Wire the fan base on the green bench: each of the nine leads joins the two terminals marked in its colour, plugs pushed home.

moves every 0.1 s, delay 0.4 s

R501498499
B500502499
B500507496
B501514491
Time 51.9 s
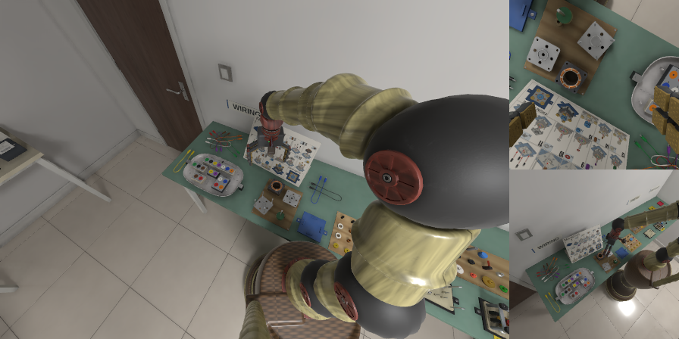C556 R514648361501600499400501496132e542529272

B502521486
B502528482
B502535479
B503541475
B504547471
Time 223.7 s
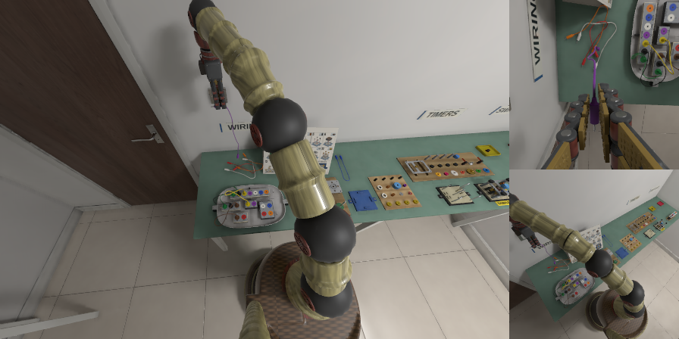C556 R464610407501600500518500402011e514557314

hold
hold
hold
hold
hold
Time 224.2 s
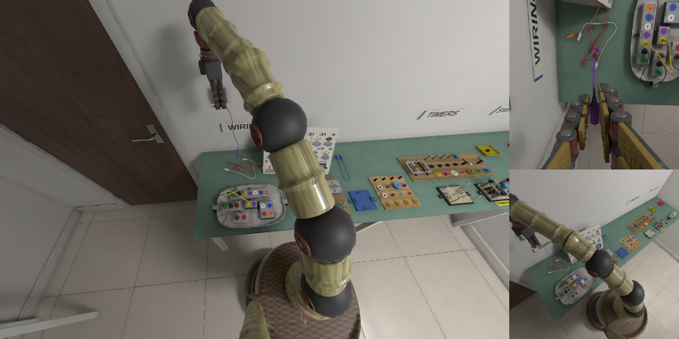C556 R464610407501600500518500402011e514557314

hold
R498497498500508501500
R494497498500517501500
R488497496500527501500
R483498494500534500500
R481499492500538500500
R483502492500540500500
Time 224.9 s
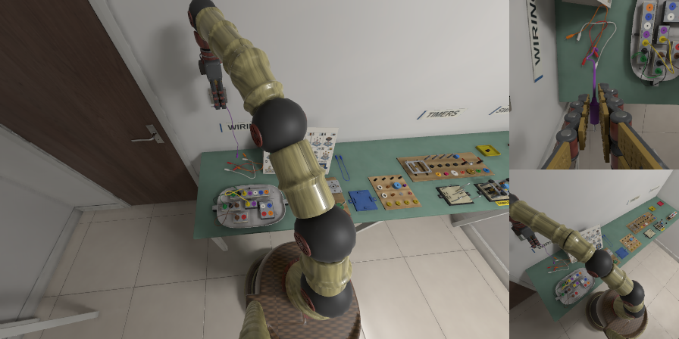C556 R464609407500600500514500401011e514558314

R488508493500540501500
R492518494500539501500
R493533492499539501500
R490547488499538501500
R487557484500531500500
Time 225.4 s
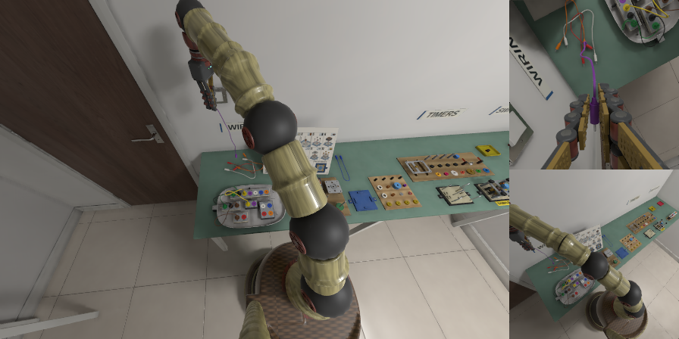C556 R455610405500600501456501410011e510559315

R487559482500523500500
R494555480497517499500
R504548479493516499500
R515536477489519498500
R523526474486524498500
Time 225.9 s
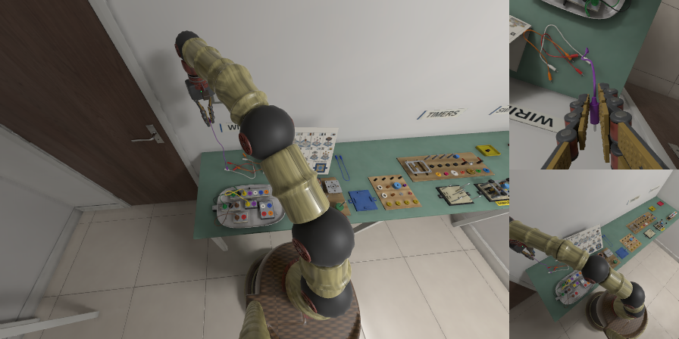C556 R449630400500600500410500456011e508560311

R525519472484526500500
R526519472483527501500
R526520472483526503500
R526521472484526504500
R527521472485526505500
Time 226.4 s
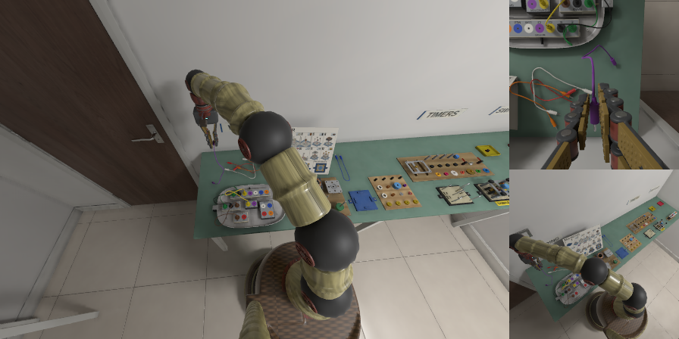C556 R453653389502599486400501491011e509563311

R527521472485527506500
R527522472486527508500
R528524472487526510500
R528525472488526511500
R528526472489526512500
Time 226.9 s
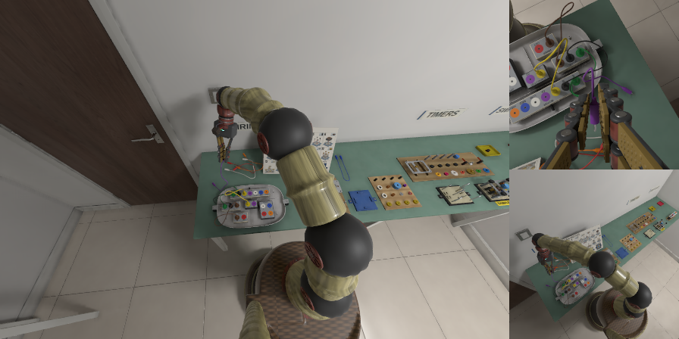C556 R465665375484591461407500538011e519561313

R528527471490526513500
R528529470491526513500
R528529470492526514500
R527530471494526514500
R525531473496524513500
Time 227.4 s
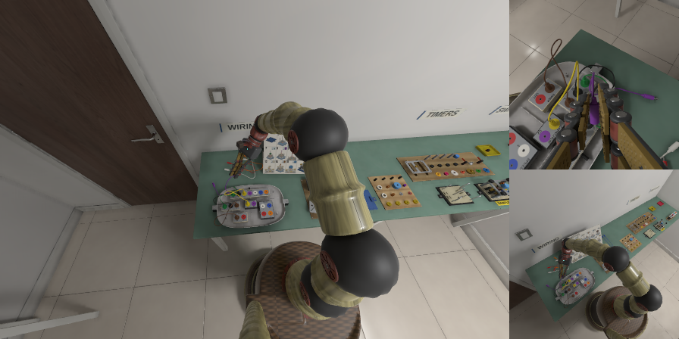C556 R478678361449575458436499577011e534560310

R521531477498520511500
R513531485499512507500
R506530493499505503500
R502524499
R501516500
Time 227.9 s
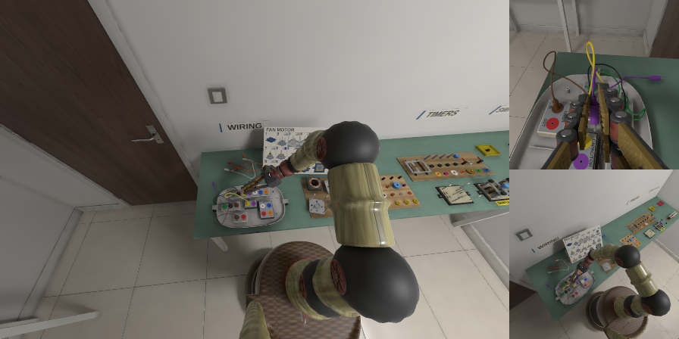C556 R492694346417553481478500598011e549566307

R501506499
hold
hold
hold
hold
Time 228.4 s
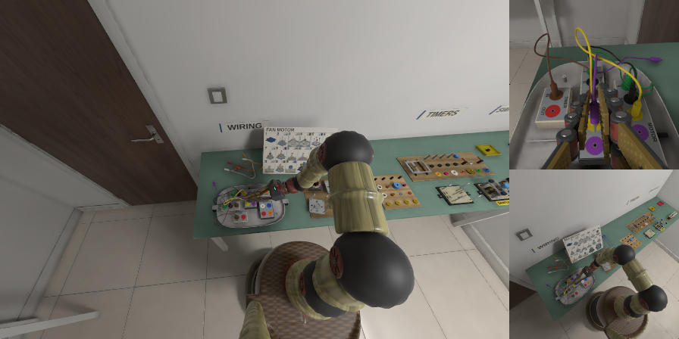C556 R495708342412547490489501599011e554577313

hold
R500499500
hold
hold
Re497510477
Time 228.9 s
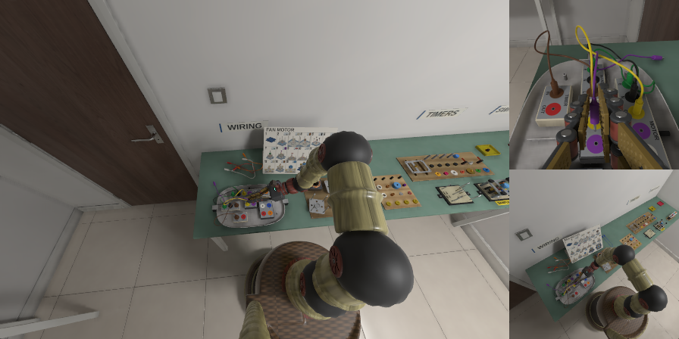C556 R495709342412547490489501599011e553577314

Re497510477
hold
hold
R506504500
R511509500
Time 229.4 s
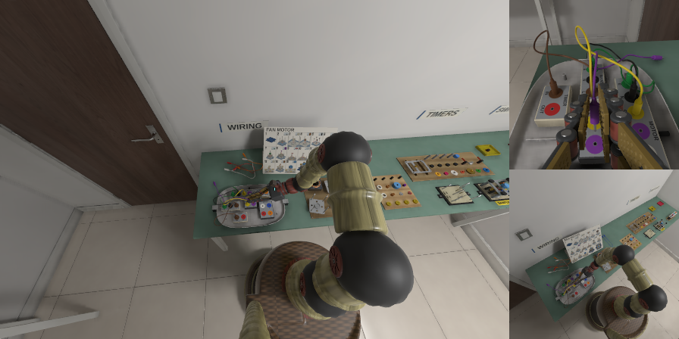C556 R495709342412547490489501599011e553578313

R508510499
R502507499
R498505498
R497504498
R498504499
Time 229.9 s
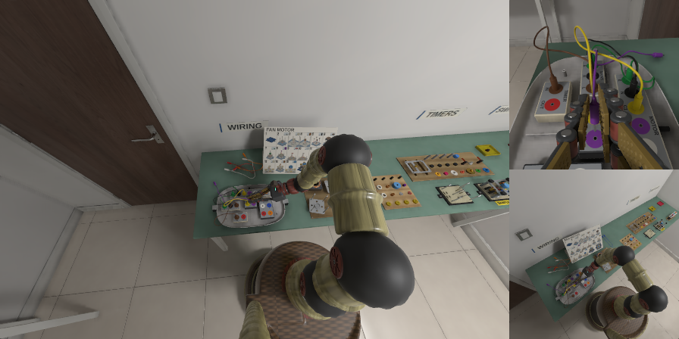C556 R497711343412547490489501599011e555580314

R500502499
R502501499
R504498499
R507497499
R510497499
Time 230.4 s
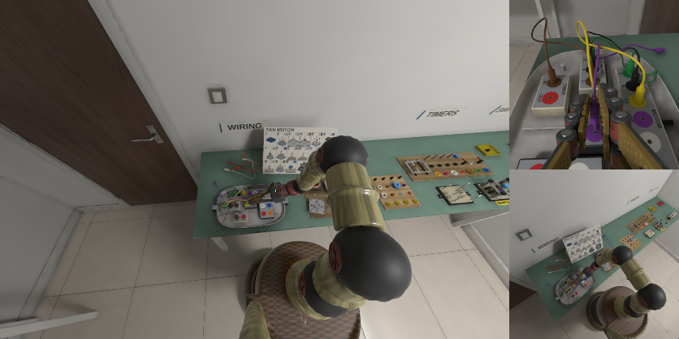C556 R497715343412547490489500599011e554582315

R512498500
R511499500
R507499500
R503499499
hold
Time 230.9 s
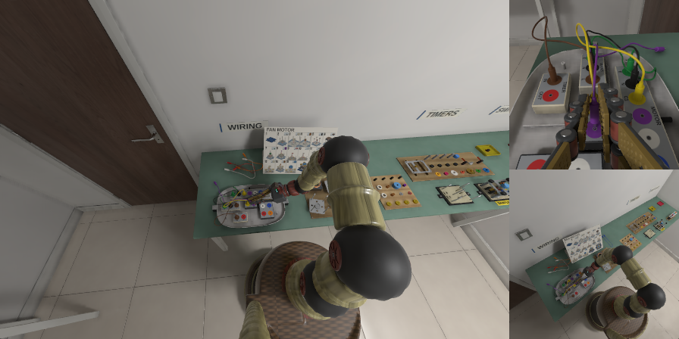C556 R498714343412547490489500599011e556583315

hold
hold
hold
R502499499500500499494
R502499499500500499494
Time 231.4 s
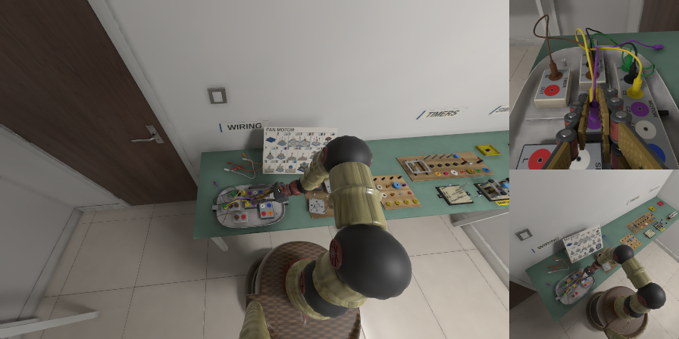C556 R501714343412547490489500599011e557583316

R502499499500500500494
hold
hold
hold
hold
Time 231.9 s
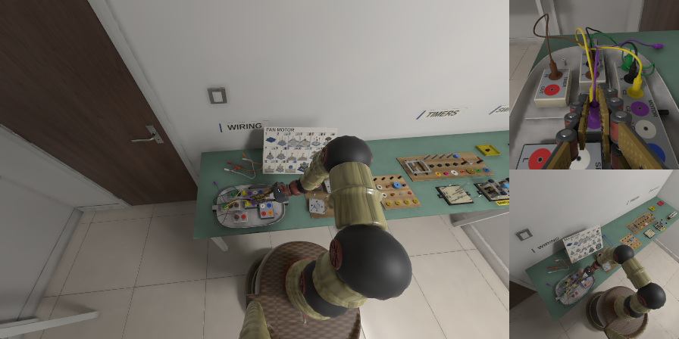C556 R501714343412547490489500599011e557583315

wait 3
R501500499
R501504499
R501508499
R500510499
R500510499
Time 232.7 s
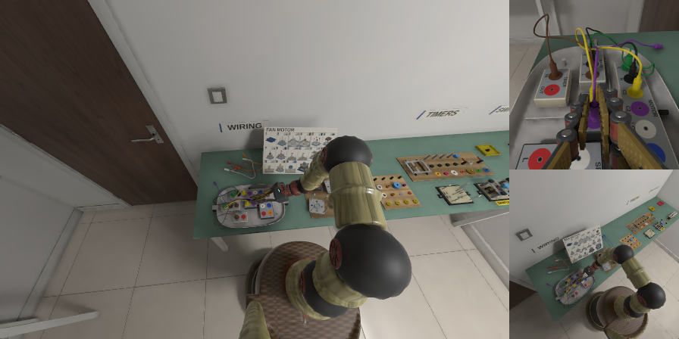C556 R501715343412547490489500599011e558583316

hold
hold
R499504499
R500501499
R500499499
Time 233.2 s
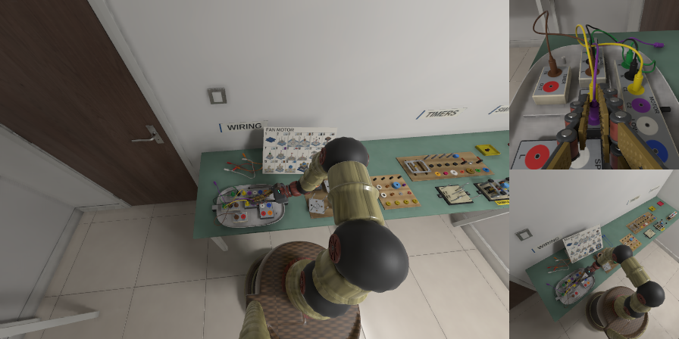C556 R500717344411545490489500599011e557586318

R500497499
hold
hold
R501498499501500500510
R501499499
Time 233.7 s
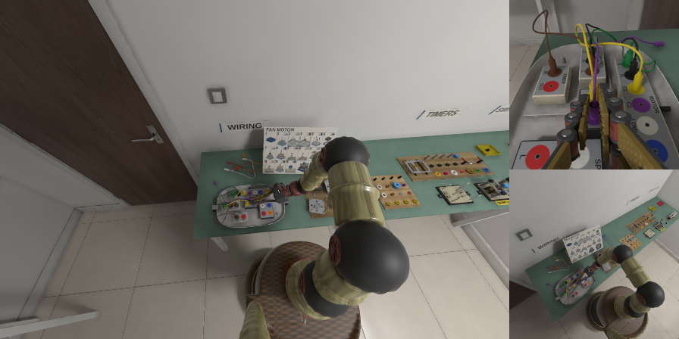C556 R501717343412546490489501599011e558585317

hold
hold
hold
hold
hold
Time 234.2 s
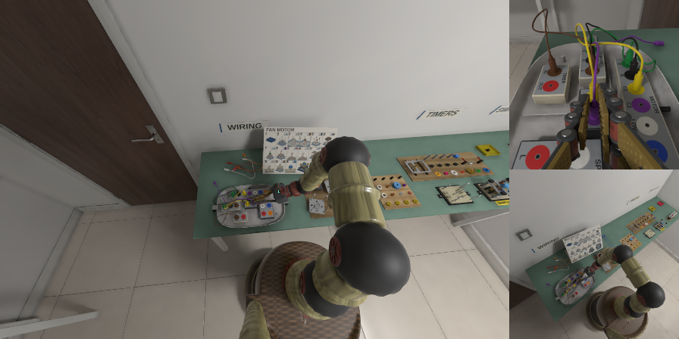C556 R501717343412547490489500599011e557584317

R500497499
R500490499
R500482499
R500473499
R499467500500498499500
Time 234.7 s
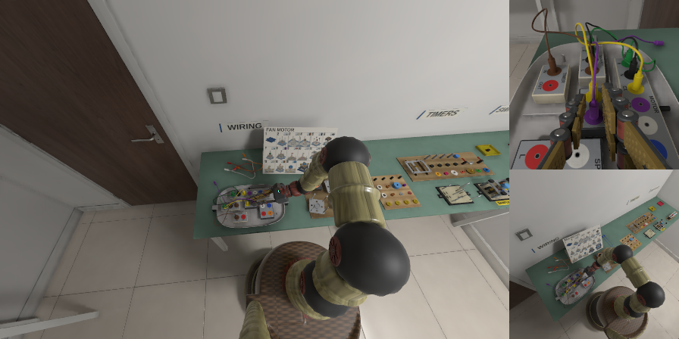C556 R501717343412547490489500599021e557584316

R493468504500492496500
R485472509501484492500
R476472514503475488500
R471470517505470486500
R467472518507468486500
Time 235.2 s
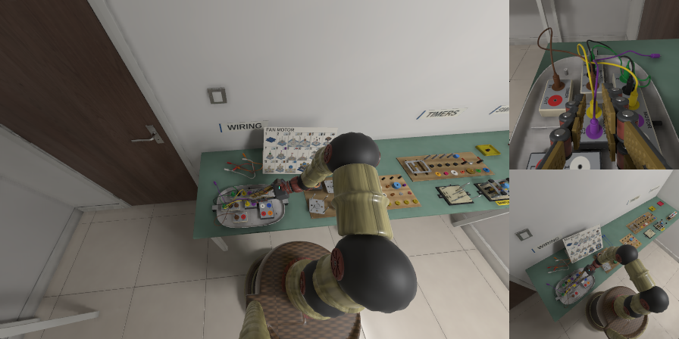C556 R500705343413549489487500599021e556576312

R466476518509467486500
R464482519511467487500
R463486520513467489500
R462492520514468491500
R461496521515468492500
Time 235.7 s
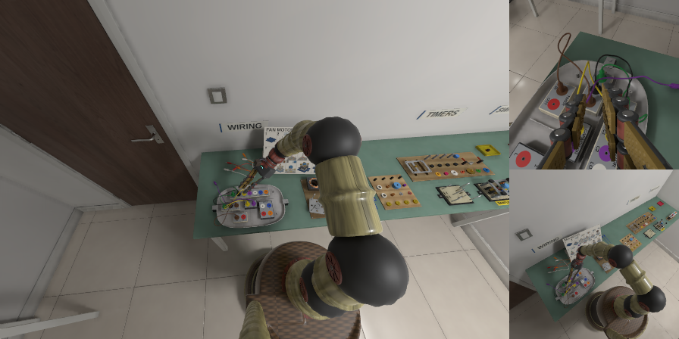C556 R487692352440568458443500582021e541566311

R461500520515468494500
R463503519516468496500
R466508518517468498500
R469513516518468500500
R472520515518467502500
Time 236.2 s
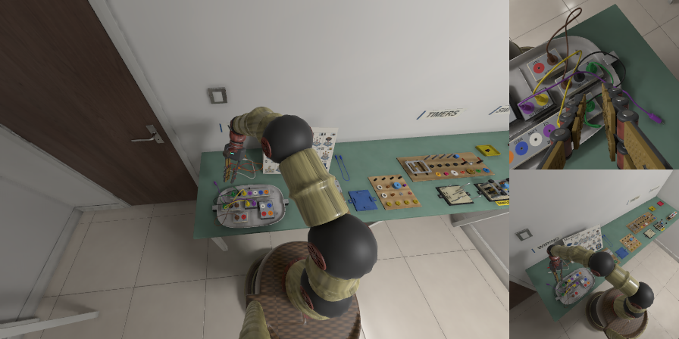C556 R467688363483587454406500535021e519568315

R475526514517468504500
R479529513515470506500
R482528512514472507500
R486524509511478506500
R491521506508484505500
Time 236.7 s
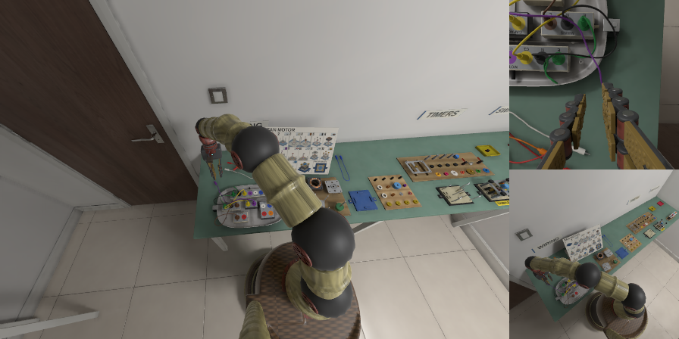C556 R450695372505598479403500476021e503574313

R496517503505491504500
R500513500
R502506499
hold
hold
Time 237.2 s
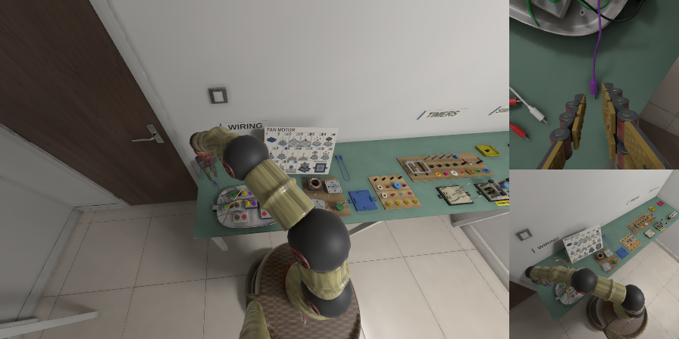C556 R441709378501600499420500440021e497579311

hold
hold
hold
R502498498
hold
hold
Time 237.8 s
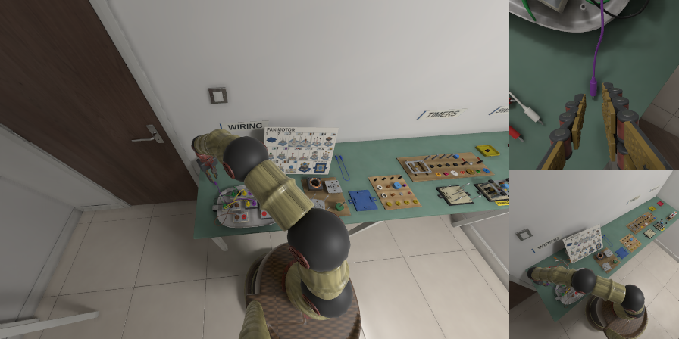C556 R441712378499600500421499439021e497580312

hold
R502503498500501500500
R503509496500503500500
R504518494500504499500
R504523495501504500500
R503524496501503500500
R502520498
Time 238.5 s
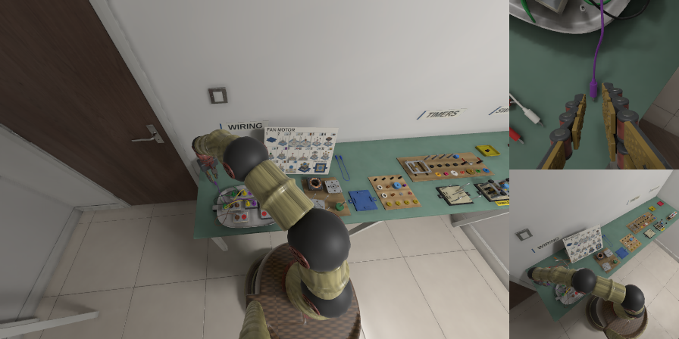C556 R441713377500600500420499440021e497580312

R501514499
R501509499
R501503499
hold
R501498499
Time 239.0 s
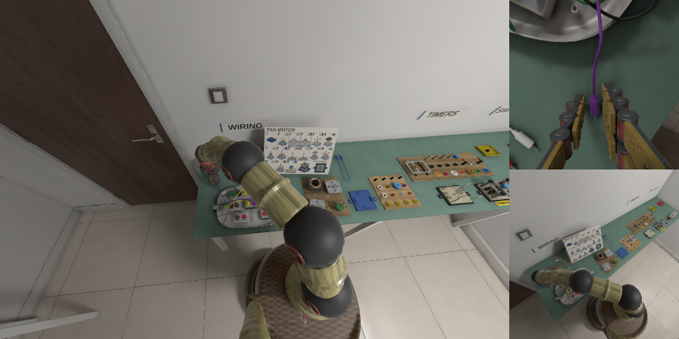C556 R443725376500600500417500444021e495586313

hold
hold
hold
R501498499500500500489
hold
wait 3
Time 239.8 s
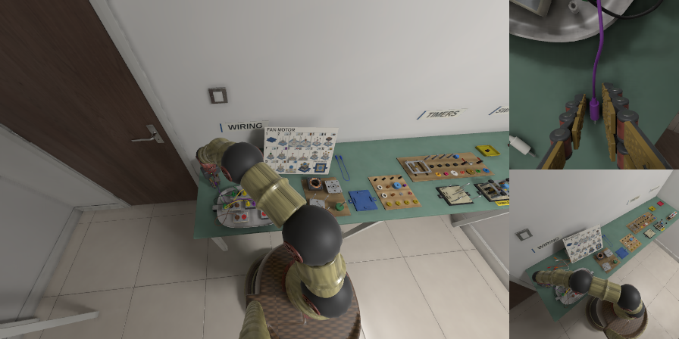C556 R443727376500600500417500444021e495588314

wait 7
R501495499
R501489499
R501482499
R501476499
R501475499
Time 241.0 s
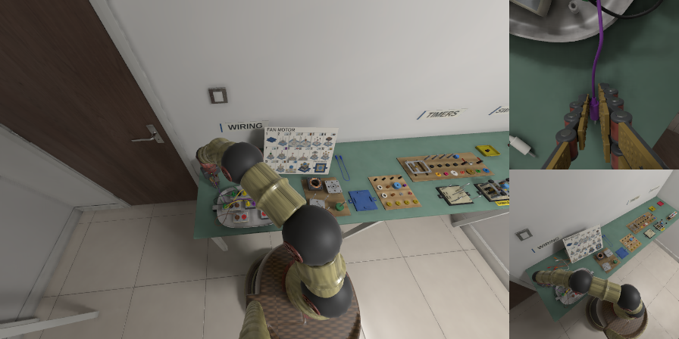C556 R443727376500600500417500444012e494588314

R501481499
R501489499
hold
hold
R501498499
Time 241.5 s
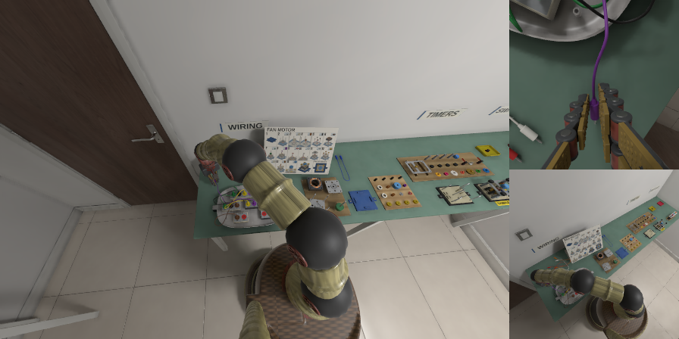C556 R443718376500600500417500444012e496583312

hold
hold
R503492498499503500500
R505485497499506500500
R509473496498512499500
R513462493497518498500
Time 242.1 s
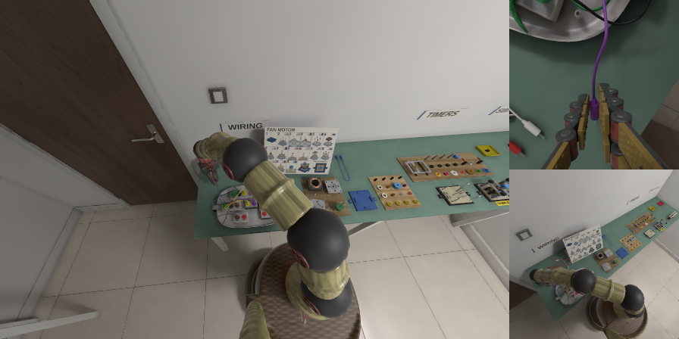C556 R443716376500600500417500444012e497581311

R517451492495524498500
R522445490493529498500
R529447489489532499500
R536454486486533499500
R542466484483533501500
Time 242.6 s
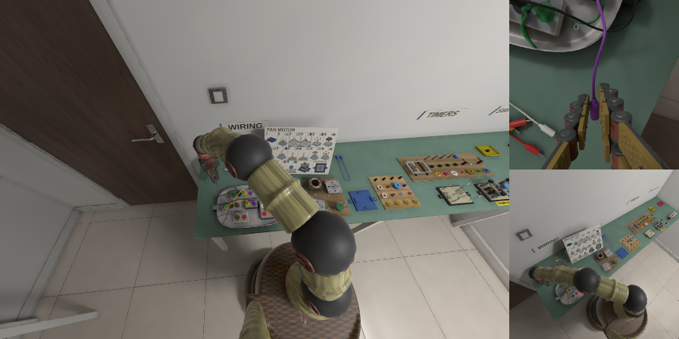C556 R446707374501600497409500458012e500575309

R546474483481533503500
R548479482481532505500
R549480482481532507500
R548482482482532509500
R546486482483531511500
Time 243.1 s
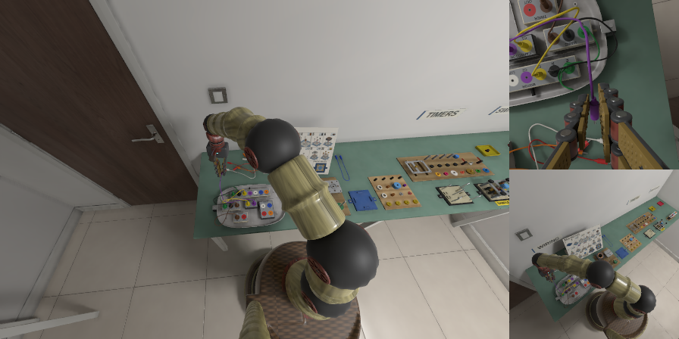C556 R461683369496598479401499513012e513562306

R537502485484528514500
R526520489484525516500
R513538494485521518500
R504547498487518518500
R502548498491513515500
